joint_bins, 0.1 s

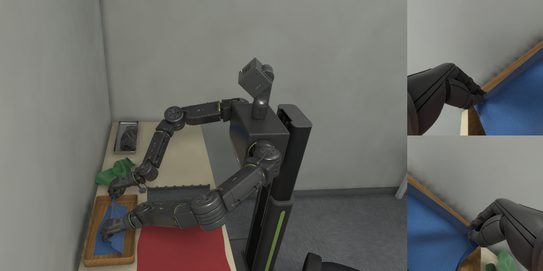R joints 82 8 -116 73 21 -57 106, 660 12 94, 37 1 -93, 93 -1 37, 0, tips 11 32 103, 17 42 105, 3 41 105, -11 39 102, -23 40 92. L joints 86 43 -119 87 8 -36 106, 662 223 95, 37 -5 -93, -93 1 -37, 0, tips 13 -32 105, 19 -41 105, 4 -41 105, -10 -38 102, -23 -40 92. Torso joints 734. Base. Camera 488 1066 1069, -17 -84 -52, -99 15 7

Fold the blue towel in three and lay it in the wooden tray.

125 125 128 120 127 133 127 0 128 128 128 128 128 128 128 128 128 128 128 128 128 128 128 124 124 129 120 127 131 129 0 128 128 128 128 128 128 128 128 128 128 128 128 128 128 128 128 128 128 128
